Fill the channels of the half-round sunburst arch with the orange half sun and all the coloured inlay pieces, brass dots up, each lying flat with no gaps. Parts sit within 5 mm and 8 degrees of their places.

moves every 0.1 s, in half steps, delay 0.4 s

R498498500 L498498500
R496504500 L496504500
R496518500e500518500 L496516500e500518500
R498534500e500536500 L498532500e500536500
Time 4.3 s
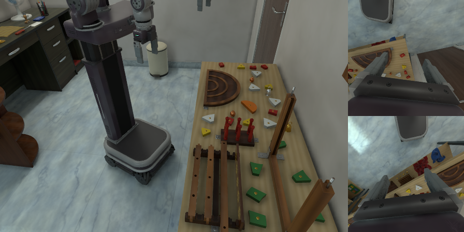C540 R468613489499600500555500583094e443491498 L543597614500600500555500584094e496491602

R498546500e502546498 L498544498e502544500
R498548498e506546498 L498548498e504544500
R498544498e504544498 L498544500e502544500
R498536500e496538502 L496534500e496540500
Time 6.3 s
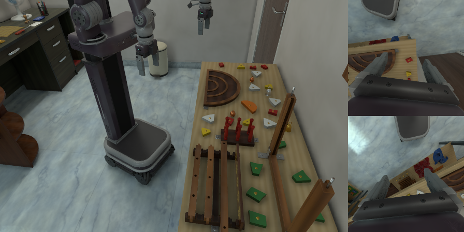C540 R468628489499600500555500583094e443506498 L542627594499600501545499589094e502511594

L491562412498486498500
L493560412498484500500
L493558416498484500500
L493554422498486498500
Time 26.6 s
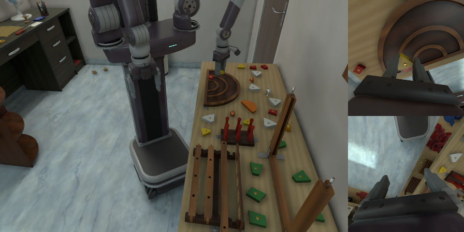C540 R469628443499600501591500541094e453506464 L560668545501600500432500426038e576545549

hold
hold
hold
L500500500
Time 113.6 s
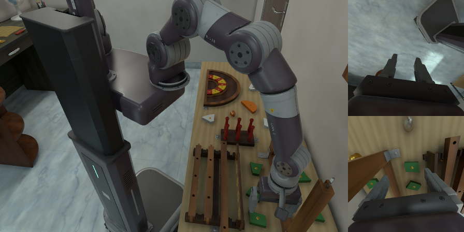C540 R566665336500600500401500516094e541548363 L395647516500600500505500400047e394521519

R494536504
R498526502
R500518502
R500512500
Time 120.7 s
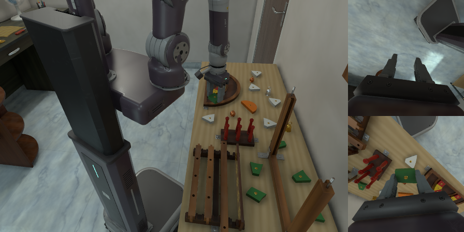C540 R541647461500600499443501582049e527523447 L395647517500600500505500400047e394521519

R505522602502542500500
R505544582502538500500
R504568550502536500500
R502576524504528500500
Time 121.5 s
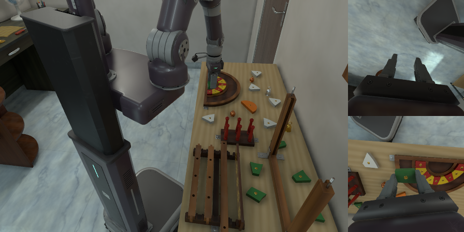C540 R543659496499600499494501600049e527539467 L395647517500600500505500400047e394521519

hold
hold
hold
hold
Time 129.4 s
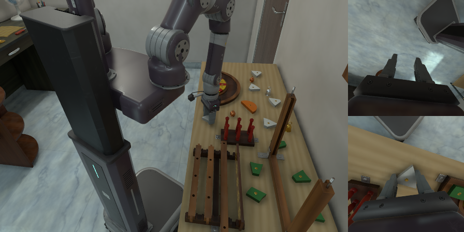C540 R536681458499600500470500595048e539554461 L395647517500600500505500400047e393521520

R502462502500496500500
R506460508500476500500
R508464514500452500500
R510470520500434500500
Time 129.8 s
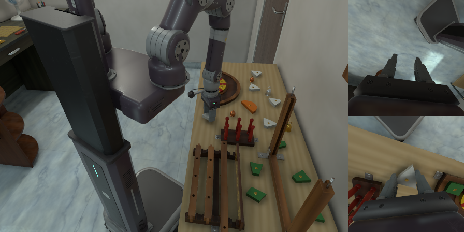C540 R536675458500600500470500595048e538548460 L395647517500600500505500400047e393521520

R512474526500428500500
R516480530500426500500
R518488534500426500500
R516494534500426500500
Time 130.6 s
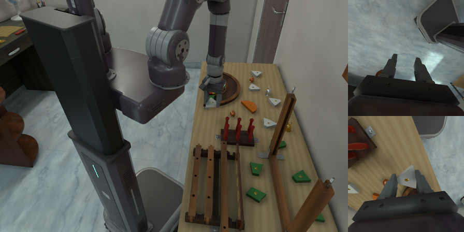C540 R541665468499600500410500543048e536538461 L395647517500600500505500400047e393521520

R516496534502434500500
R518496536502432500500e498504508
R520496536502428500500e496506502
R518496538502422502500
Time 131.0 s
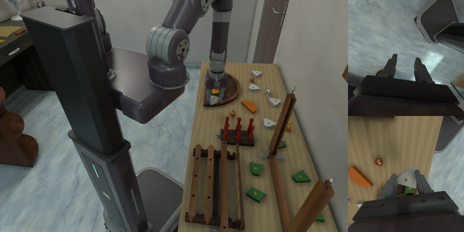C540 R544665475499600499401499487048e539538469 L395647517500600500505500400047e393521520

R518496536500422502500
R518500536500424500500
R518502536502424498500
R518504534502424500500
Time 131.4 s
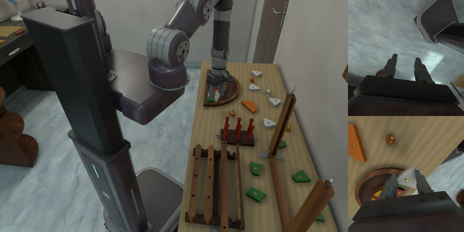C540 R549665484499600499426499433048e540539472 L395647517500600500505500400047e394521518

R516508532502426500500
R514516526502428500500
R512520520502434498500
R508522512502452498500
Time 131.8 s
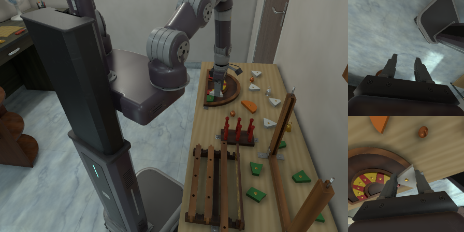C540 R552665491500600499468499405048e539541474 L395647517500600500505500400047e394521519

R502520504500470500500
R500516500500486500500
R500512498
hold
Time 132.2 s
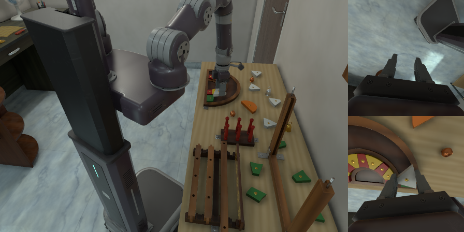C540 R555669497500600500518500402048e540546475 L395647517500600500505500400047e394521518

hold
R500510498500500500500
R498520498
R498520496
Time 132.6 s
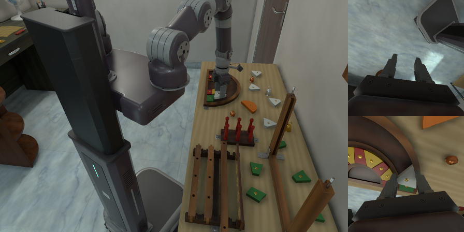C540 R555673497500600499528499404048e540550476 L395647517500600500505500400047e394521518

R500514496
R498510498500502500500
R496508498
R498506496500502500500
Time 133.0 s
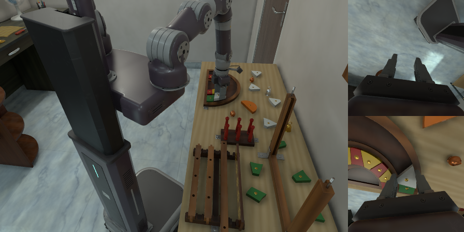C540 R555676497500600499528499404048e540554477 L395647517500600500505500400047e394521519

R500504496
hold
hold
R500502498500500500510
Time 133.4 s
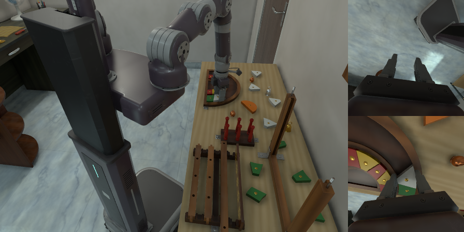C540 R554678497500600499527499404048e540555477 L395647517500600500505500400047e394521518

hold
R500500498
R500496500
R500492500
R500488500500500500492
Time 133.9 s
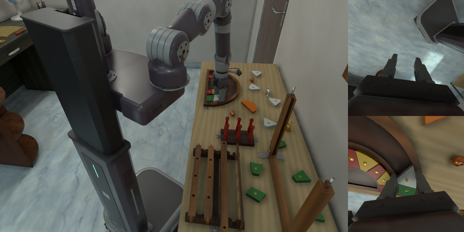C540 R554679497500600499526499403058e540556477 L395647517500600500505500400047e394521519

R500482500
R498478498
R500472498
R504464496
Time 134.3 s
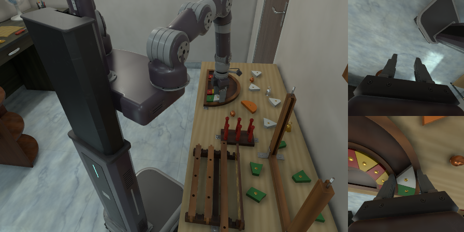C540 R554678497500600499526499403057e540555477 L395647517500600500505500400047e394521519

R518458490500516500500
R536458484500544500500
R550468478500564500500
R562482474500572500500
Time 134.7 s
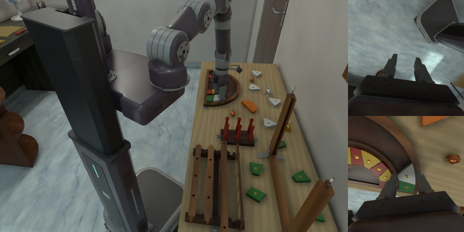C540 R554673497500600499526499404050e540549476 L395647517500600500505500400047e394521519

R568492472500572500500
R568496470500572500500
R568498470500572500500
R568498472500570498500
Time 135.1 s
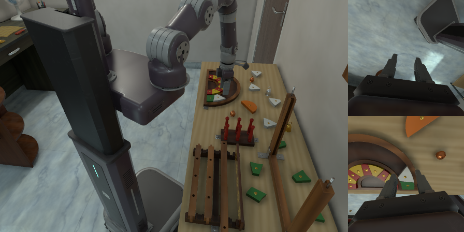C540 R561665494500600499498499400050e543545472 L395647517500600500505500400047e394521519

R566498472500568498500
R564498472500566498500
R554498476500556500500
R540498482500542500500
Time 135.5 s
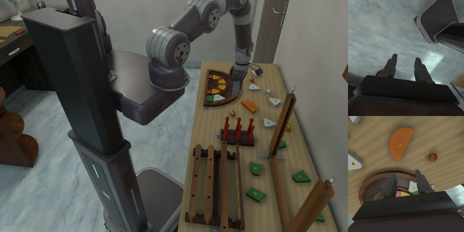C540 R576665488499600499445499416050e552546465 L395647517500600500505500400047e394521518

R524500488500526498500
R508498496500510498500
hold
hold
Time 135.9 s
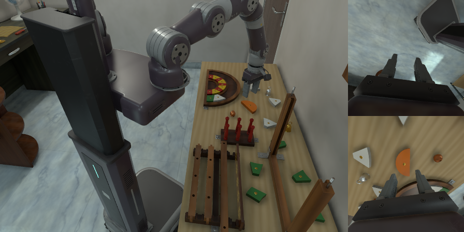C540 R591664483499600500411499455050e559551458 L395647517500600500505500400047e394521518

hold
hold
R498518496500500500512
R496536496
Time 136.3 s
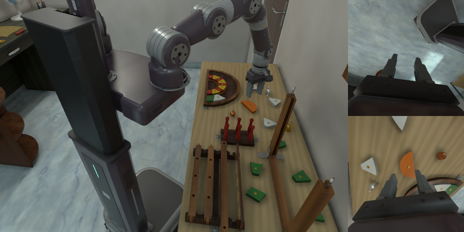C540 R593664482499600500407499462050e559551458 L395647517500600500505500400047e394521518

R496548496
R498550498
R498546498
R498538498
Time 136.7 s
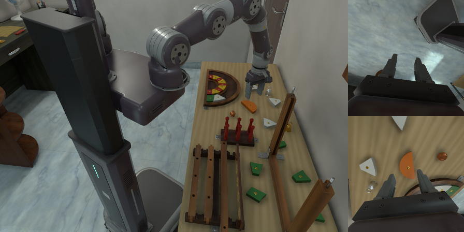C540 R593667482499600500407499462062e559552458 L395647517500600500505500400047e394521519

R498528498
R500518498
hold
R500500498
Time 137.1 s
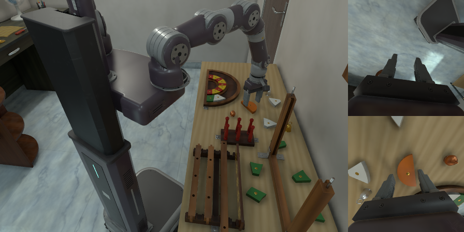C540 R592678482499600499407499462062e560562459 L395647517500600500505500400047e394521518

hold
hold
R498498500500500500482
hold
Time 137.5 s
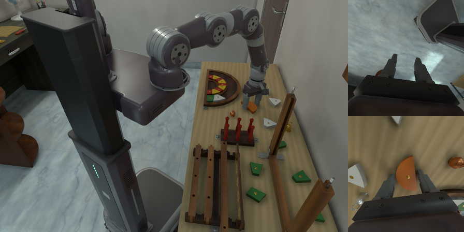C540 R592681481499600500407499462062e561566459 L395647517500600500505500400047e394521518

R500498498
hold
R500490498
R500476498500500500495
R496456502500502500500
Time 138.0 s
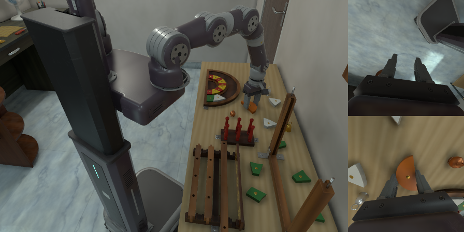C540 R592681481499600500407499462048e561566459 L395647517500600500505500400047e394521519

R490436508500504500500
R474434524500510500500
R452444550500518502500
R436464570500524502500
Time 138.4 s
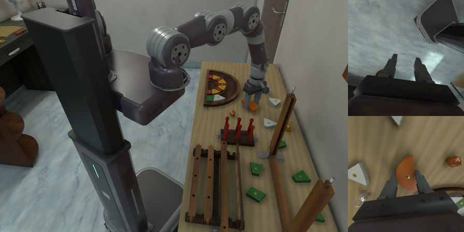C540 R592678481499600500407499462048e560564459 L395647517500600500505500400047e394521518

R427484577500524500500
R425496581500524500500
R425498581502526502500
R425498581502526502500
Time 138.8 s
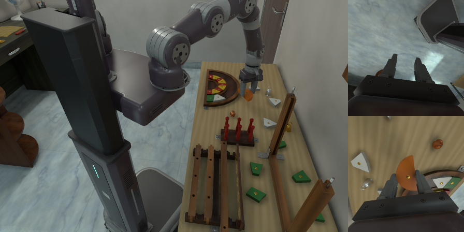C540 R585665489500600500404500472048e556552462 L395647517500600500505500400047e394521519

R423498581502526500500
R427500577502524500500
R433504572502522500500
R446514558500520502500
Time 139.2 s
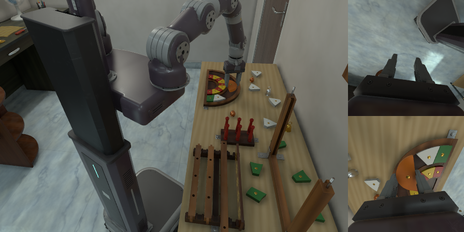C540 R567665510500600499400500494048e542552476 L395647517500600500505500400047e394521519

R460526542502516502500
R476532526502510500500
R492532510502506500500
R498522500
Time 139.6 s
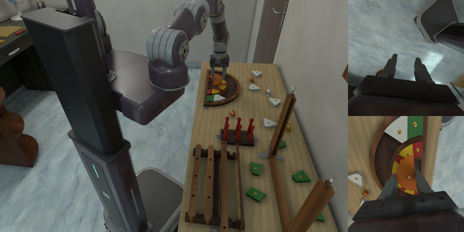C540 R554665524500600499400500509048e533556482 L395647517500600500505500400047e394521518

hold
hold
hold
R500508500500502508500
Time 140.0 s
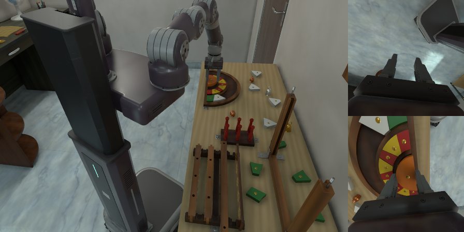C540 R550672529500600499401500516048e529564485 L395647517500600500505500400047e394521518

R500516502502502516500
R500518500502502514500
R502512498502502508500
R502506496
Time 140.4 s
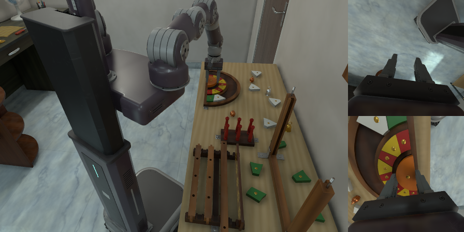C540 R549674529498600499401498517048e530567485 L395647517500600500505500400047e394521518

R504504496
hold
R504500498
R504502498500500496500
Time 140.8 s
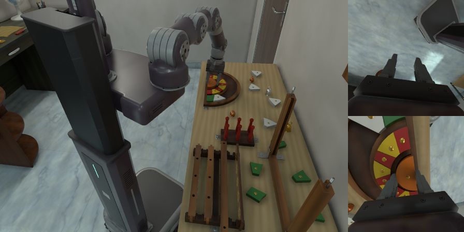C540 R550677529490600501402490518048e532572484 L395647517500600500505500400047e394521518

R502502498500500492500
R500504498498500488500
R500508498498500486500
hold
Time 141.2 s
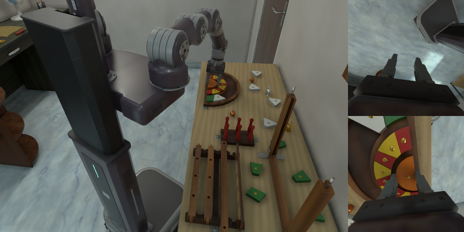C540 R550677529490600500402491518048e532573484 L395647517500600500505500400047e394521518

R500500498500500498500
hold
hold
R500500498500500500510
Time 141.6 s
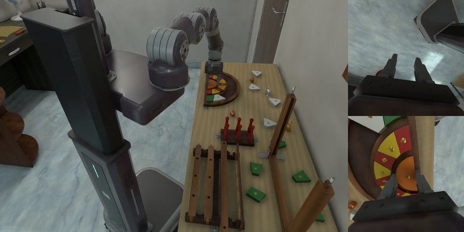C540 R550679529500600499402500518048e529572485 L395647517500600500505500400047e394521519

hold
hold
R504498498
R506494498
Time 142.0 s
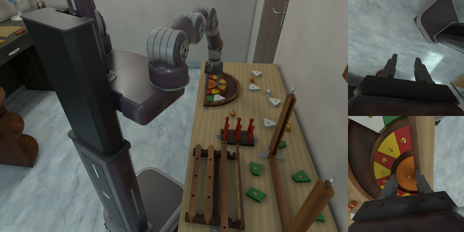C540 R550679529500600499402500518048e529572485 L395647517500600500505500400047e394521519

R506490498500500500492
R504486498
R504476498
R500464498
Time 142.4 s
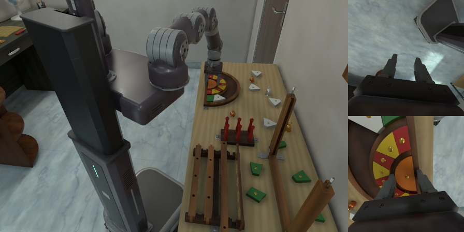C540 R550678529499600499402499518057e529572485 L395647517500600500505500400047e394521519

R498448496
R498434496500502500500
R500418494500508500500
R502408486500518500500
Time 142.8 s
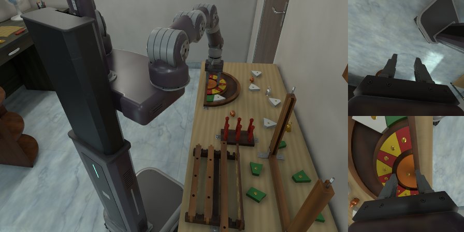C540 R550673529499600499402500518050e529567485 L395647517500600500505500400047e394521519

R506416460500528500500
R510432430498538500500
R513462406498542502500
R515486392500544502500
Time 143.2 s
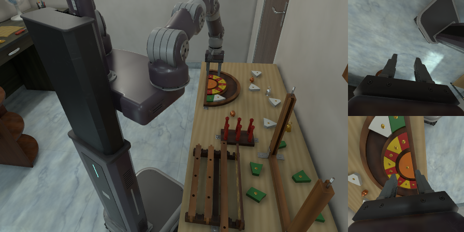C540 R550659529500600500402500522050e529556484 L395647517500600500505500400047e394521518

R517496388498544502500
R517498388498542500500e530460462 Le500500498
R515500388498542500500
R515502388498544500500
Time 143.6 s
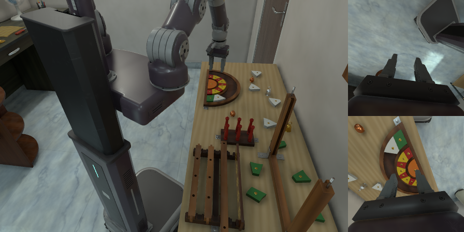C540 R553648510500600500415500552050e532534474 L395647517500600500505500400047e394521519

R517502388498544500500
R517500390500542500500
R515500390500542500500
R515500388498544500500
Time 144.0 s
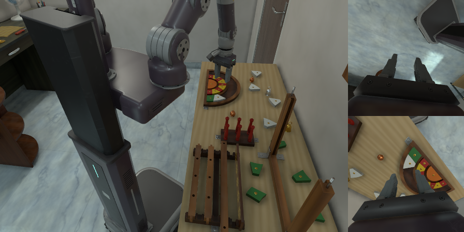C540 R555647489499600500433500574050e537527468 L395647517500600500505500400047e394521518

R517500388498544500500
R515500388498542500500
R515500388500542500500
R515500388500544500500
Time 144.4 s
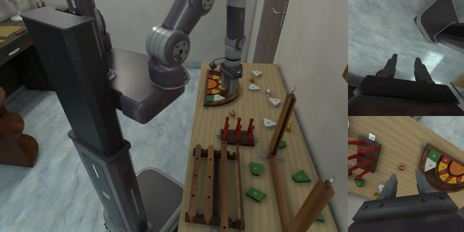C540 R559648463499600500464500593050e546522453 L395647517500600500505500400047e394521518

R515500388500544500500e525500410
R515500388500542500500e515500402 Le498500508
R513500386500542500500e513500402
R513500388500542500500
